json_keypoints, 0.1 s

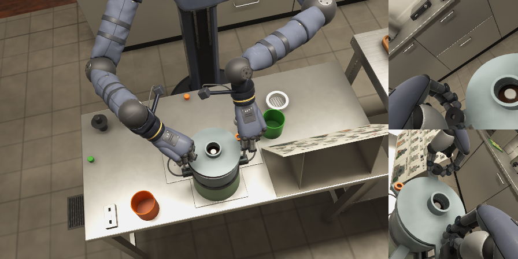R 596 -268 268, 0 1 -100, 66 75 1, 0, tips 18 61 116, 27 63 128, 7 61 127, -10 40 66, -22 39 59. L 619 -88 266, 0 -1 -100, -100 5 0, 22, tips 16 -29 124, 24 -64 125, 6 -68 125, -10 -40 61, -21 -40 55. Base. Camera 1023 -286 1178, -47 7 -88, 32 94 -9
{"right": {"points": [596.1, -268.6, 388.0, 589.8, -275.4, 267.9, 603.1, -260.5, 268.1], "thumb": [17.8, 61.2, 116.5], "index": [26.8, 62.6, 127.9], "middle": [6.8, 60.8, 127.2], "ring": [-9.8, 39.9, 65.9], "little": [-21.6, 38.8, 59.5]}, "left": {"points": [619.2, -87.3, 386.3, 597.9, -87.0, 266.4, 640.0, -89.1, 266.3], "thumb": [15.9, -28.7, 124.0], "index": [23.8, -64.0, 124.9], "middle": [5.6, -67.8, 125.4], "ring": [-10.1, -40.0, 60.8], "little": [-20.9, -39.9, 54.6]}, "base": [0.0, 0.0, 0.000]}

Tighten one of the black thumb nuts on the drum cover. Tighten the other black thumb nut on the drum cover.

{"right": {"points": [591.0, -277.3, 386.2, 584.0, -285.0, 266.2, 597.4, -270.0, 266.2], "thumb": [17.8, 63.7, 114.5], "index": [21.2, 42.7, 119.8], "middle": [5.7, 46.9, 119.2], "ring": [-9.8, 40.4, 63.4], "little": [-20.6, 39.8, 57.5]}, "left": {"points": [616.6, -90.4, 388.6, 603.3, -90.2, 268.6, 629.9, -91.6, 268.6], "thumb": [17.9, -63.7, 108.1], "index": [21.5, -48.2, 119.5], "middle": [5.3, -47.9, 117.0], "ring": [-10.1, -40.5, 58.5], "little": [-20.9, -39.8, 52.6]}, "base": [-0.2, 0.0, 0.000]}
